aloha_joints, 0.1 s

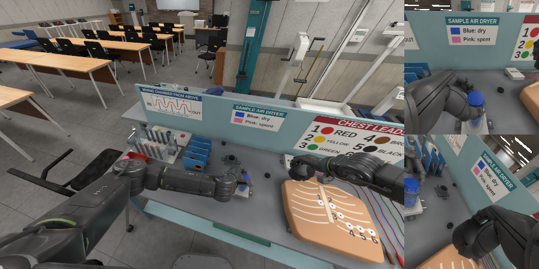R joints 100 89 -121 118 -115 36 -155, 447 -363 194, 0 0 -100, 96 27 0, 48, tips 12 9 105, 18 69 105, 3 70 105, -10 63 103, -23 65 92. L joints 56 12 -96 101 4 -60 128, 437 -163 131, 5 -65 -76, -100 -7 0, 29, tips 13 -17 104, 20 -58 106, 6 -59 105, -9 -36 47, -19 -35 43. Torso joints 840. Base. Camera 134 4 692, 71 5 -71, 7 -100 0
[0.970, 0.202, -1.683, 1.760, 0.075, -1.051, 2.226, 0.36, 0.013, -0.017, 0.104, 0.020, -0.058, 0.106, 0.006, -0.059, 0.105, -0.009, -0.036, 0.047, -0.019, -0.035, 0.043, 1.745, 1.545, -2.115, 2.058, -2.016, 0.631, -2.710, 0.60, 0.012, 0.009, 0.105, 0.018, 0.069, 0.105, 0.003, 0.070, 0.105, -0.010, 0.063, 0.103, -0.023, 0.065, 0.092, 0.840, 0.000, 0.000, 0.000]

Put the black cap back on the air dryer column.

[0.969, 0.202, -1.684, 1.758, 0.077, -1.050, 2.226, 0.39, 0.013, -0.016, 0.104, 0.020, -0.060, 0.106, 0.006, -0.061, 0.105, -0.009, -0.036, 0.046, -0.018, -0.035, 0.043, 1.745, 1.545, -2.115, 2.058, -2.015, 0.632, -2.710, 0.41, 0.012, 0.034, 0.100, 0.018, 0.056, 0.104, 0.004, 0.061, 0.103, -0.010, 0.062, 0.102, -0.023, 0.065, 0.092, 0.840, 0.000, 0.000, 0.000]
